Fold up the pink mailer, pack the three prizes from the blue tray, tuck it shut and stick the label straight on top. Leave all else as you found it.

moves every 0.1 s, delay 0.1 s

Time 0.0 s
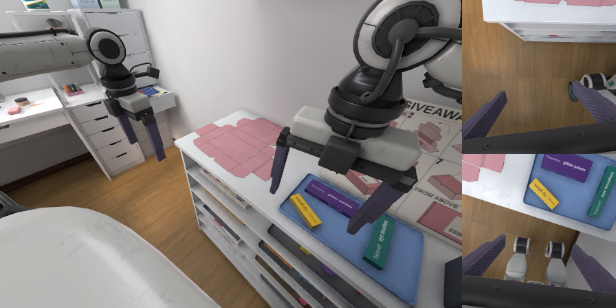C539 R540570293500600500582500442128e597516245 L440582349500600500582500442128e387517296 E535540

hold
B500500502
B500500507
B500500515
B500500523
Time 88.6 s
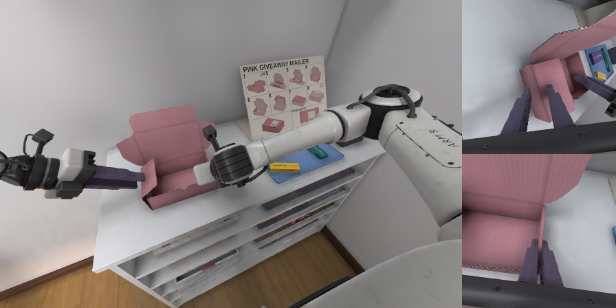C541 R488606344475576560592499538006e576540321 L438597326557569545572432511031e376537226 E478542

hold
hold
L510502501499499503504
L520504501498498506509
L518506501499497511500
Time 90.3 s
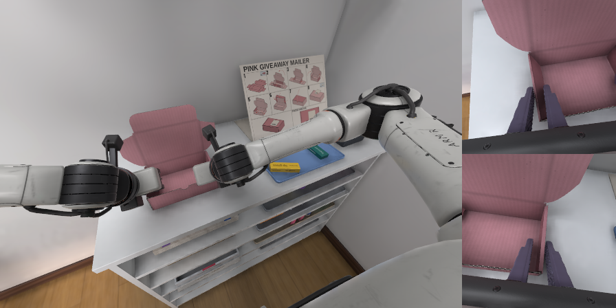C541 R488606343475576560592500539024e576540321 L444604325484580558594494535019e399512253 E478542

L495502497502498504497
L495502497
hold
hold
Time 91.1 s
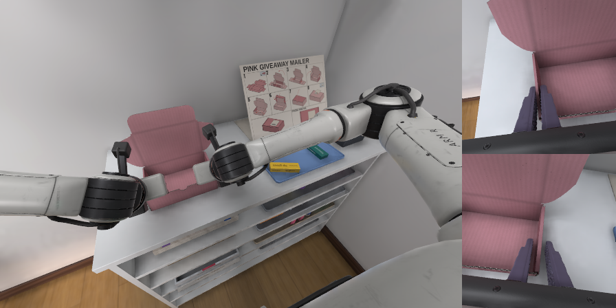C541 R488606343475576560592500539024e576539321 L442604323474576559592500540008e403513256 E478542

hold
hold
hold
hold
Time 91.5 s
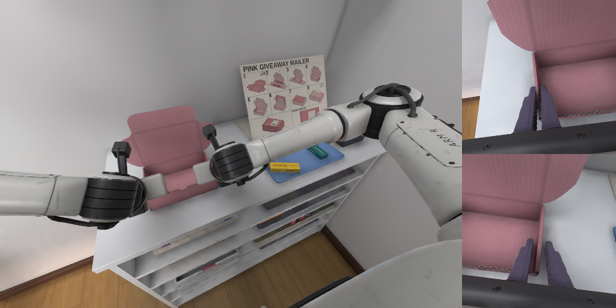C541 R488606343475576560592500539024e576539321 L442604323474576559592500540007e403513256 E478542

hold
hold
hold
hold
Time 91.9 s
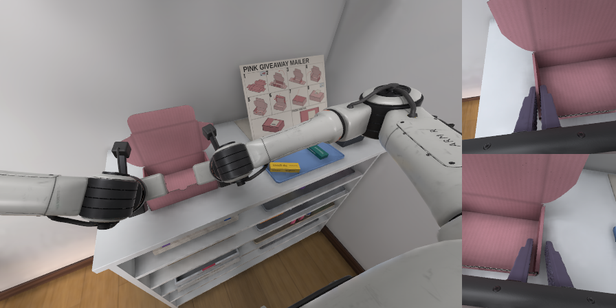C541 R488606343475576560592500539024e576539321 L442604323474576559592501540007e403513256 E478542

hold
hold
hold
hold
hold
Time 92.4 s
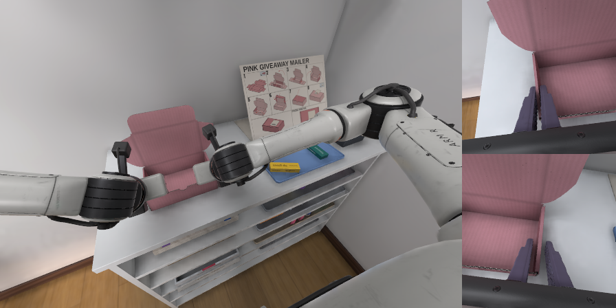C541 R488606343475576560592500539024e576539321 L442604323474576559592501540007e403513256 E478542

hold
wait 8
L501501500500500500495
hold
hold
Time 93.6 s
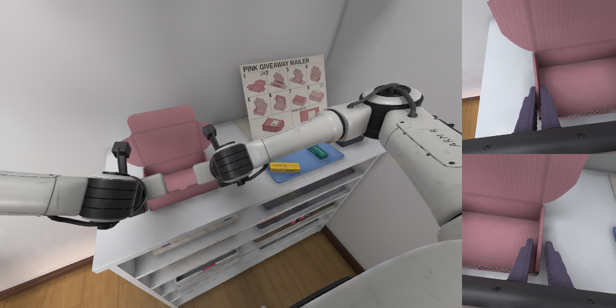C541 R488606343475576560592500539024e576539321 L442604323474576559592501540007e403513256 E478542

hold
hold
hold
hold
hold
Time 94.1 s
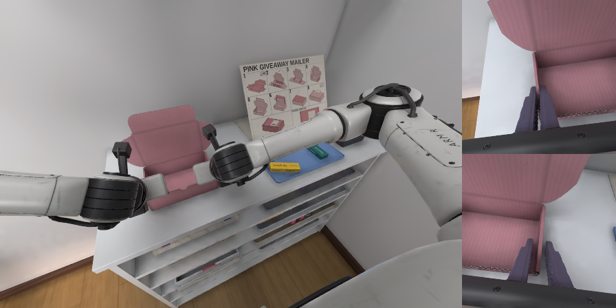C541 R488606343475576560592500539024e576539321 L442604323474576559592501540005e403513256 E478542

hold
hold
R501499499
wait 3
R501473499496498501500
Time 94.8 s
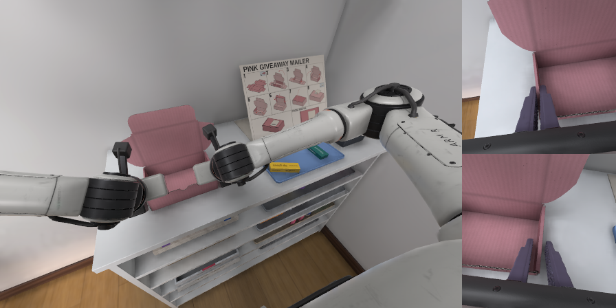C541 R488606343475576560592500539024e576539321 L442605323474576559592501540005e403513256 E478542

R500447497491495502476
R490443495487493505500
R477456493484492508500
R455479492480490512500
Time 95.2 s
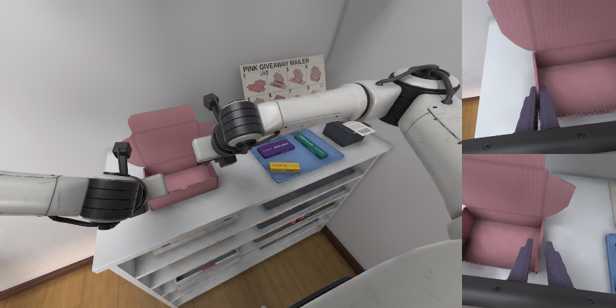C541 R486589342469581549590508544024e582531320 L442605323474576559592501540005e403513257 E478542

R437501490477488516500
R430512490476488518500 L499501501
R430514490477489518500
R434520487482491515500
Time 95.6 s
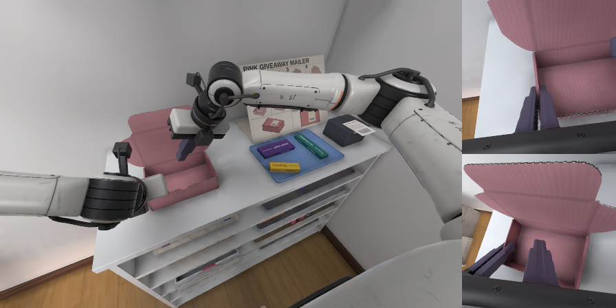C541 R463585338446583514577541549000e574536322 L443604323474576559592501540005e403513257 E478542

R444527485488494510500e460527500
R467525490495498505500e476519498 L499504501
R488519497499500502500e493512498 L499506500
R499515500 L499509500
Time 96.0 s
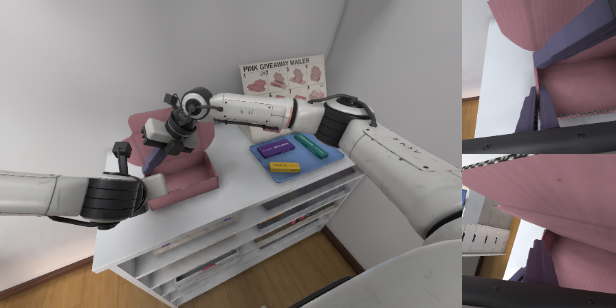C541 R440594333434575493564561546000e558547322 L443605323474576559592500540005e403513257 E478542

R500515500 L499512500
R500517500 L499514500
R500521500 L499517500
R500523500 L499519500
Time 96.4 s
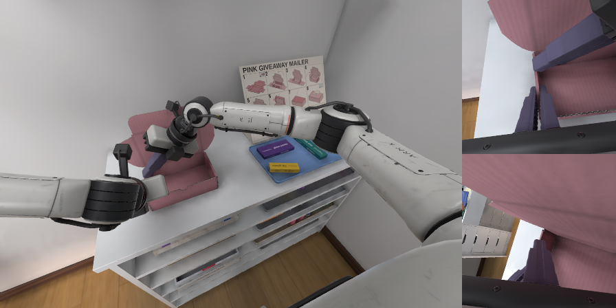C541 R439597334432573493563563546000e558550322 L442605324474576560592500540006e402514258 E478542

R500521500 L500518500
R499521499 L500517500
R499521499
L500514500497500499500
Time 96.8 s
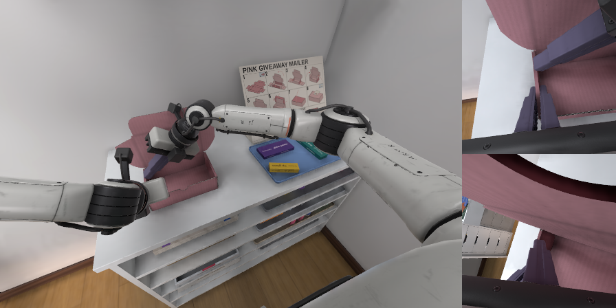C541 R439598334431572493562564546000e559551322 L442607324474575561592500540007e402515258 E478542

hold
hold
R509494502499501496500 L500508500
R520471505497503494500 L500504500
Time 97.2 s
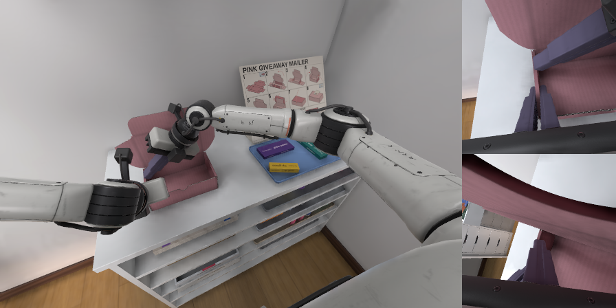C541 R439598334431572493562564546000e559551322 L442607324474575560592500540006e402515258 E478542

R531465504492511492500 L500503500
R541478499486520489500
R546491498482524487500
R549496499481524487540
